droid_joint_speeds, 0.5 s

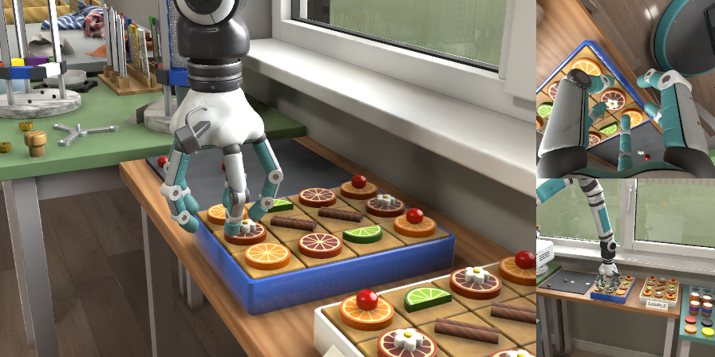R joints 33 53 109 1 18 -122, 457 -253 88, 0 0 -100, 2 100 0, 65, tips 0 -40 146, 38 -12 146, 23 33 146, -24 33 147, -39 -12 146. Torso joints 802. Base. Camera 212 -940 400, 38 85 -35, 91 -41 -1

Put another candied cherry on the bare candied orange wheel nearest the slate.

[-0.45, -0.08, 0.23, -0.02, -0.15, 0.53, 0.74, 0.000, 0.028, 0.000, -0.026, 0.007, 0.000, -0.015, -0.022, 0.000, 0.016, -0.022, 0.000, 0.025, 0.007, 0.000, 0.000, 0.000, 0.000, 0.000]
